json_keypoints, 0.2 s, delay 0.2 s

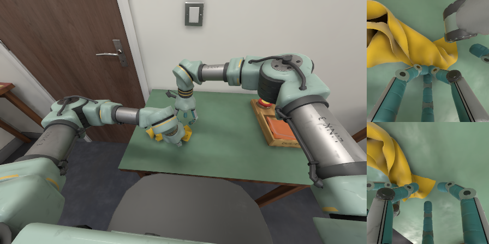R 541 42 62, 0 0 -100, 53 -85 0, 42, tips 0 -29 146, 25 15 147, -25 15 147. L 458 66 23, 39 -12 -91, 73 -56 39, 0, tips 0 7 147, 6 -2 145, -8 -5 148. Base. Head 5 47. Camera 106 9 520, 67 6 -74, 9 -100 0
{"right": {"points": [541.7, 41.7, 181.8, 524.7, 68.0, 61.9, 557.9, 15.3, 61.8], "thumb": [0.0, -28.7, 146.2], "index": [25.5, 14.9, 146.8], "middle": [-25.1, 14.8, 146.5]}, "left": {"points": [411.0, 80.6, 133.0, 465.1, 60.5, 27.4, 450.5, 71.7, 19.6], "thumb": [0.0, 7.1, 147.0], "index": [6.3, -1.9, 145.0], "middle": [-8.0, -5.1, 148.3]}, "base": [0.0, 0.0, 0.000], "head": [0.095, 0.821]}

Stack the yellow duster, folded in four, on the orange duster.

{"right": {"points": [539.2, 36.8, 160.8, 522.0, 62.2, 40.7, 557.4, 11.3, 40.9], "thumb": [0.0, -29.6, 146.3], "index": [25.9, 14.8, 146.8], "middle": [-24.9, 14.7, 146.5]}, "left": {"points": [411.0, 80.7, 133.0, 465.2, 60.6, 27.3, 450.5, 71.8, 19.6], "thumb": [0.0, -5.3, 140.2], "index": [-5.8, 3.1, 137.9], "middle": [9.7, 5.9, 136.3]}, "base": [0.0, -0.1, 0.000]}
